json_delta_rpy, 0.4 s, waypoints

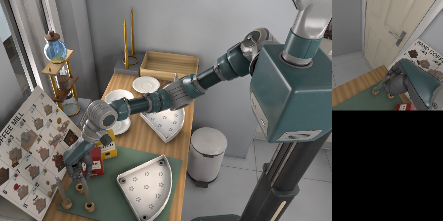R 633 27 199, -9 25 -96, 95 32 0, 3, tips 15 34 124, 16 59 126, 6 44 66, -9 40 58, -21 40 53. Base. Camera 463 564 993, -12 -72 -69, -99 11 5

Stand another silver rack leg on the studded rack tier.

{"arm": {"position": {"x": -29.6, "y": -57.6, "z": 23.3}, "rotation": {"roll": 0.5, "pitch": 0.5, "yaw": 3.6}, "grip": 0.00, "thumb": {"thumb_x": 1.9, "thumb_y": 15.5, "thumb_z": -5.4}, "index": {"index_x": 2.3, "index_y": -16.1, "index_z": -5.9}, "middle": {"middle_x": 0.0, "middle_y": 1.0, "middle_z": -3.0}, "ring": {"ring_x": -1.0, "ring_y": 1.0, "ring_z": -1.0}, "little": {"little_x": 0.0, "little_y": 1.0, "little_z": -2.0}}}
